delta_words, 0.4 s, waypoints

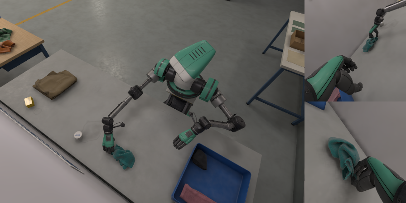R -235 1147 367, 2 99 -13, 6 -14 -99, 10, tips 16 39 121, 21 61 124, 4 65 124, -12 63 122, -27 65 110. L 224 999 368, -22 97 -13, 84 26 48, 47, tips 15 -16 124, 21 -77 126, 4 -78 125, -13 -79 122, -27 -81 109. Base. Camera 1161, 4 82 57, 100 -5 0

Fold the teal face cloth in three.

R down 1 near 3 tipnear 3 close 10t501507498i499494499m500495500r500496500l500496500 L right 0 open 1t500500500m500499500r500499500l500500500 B500500500
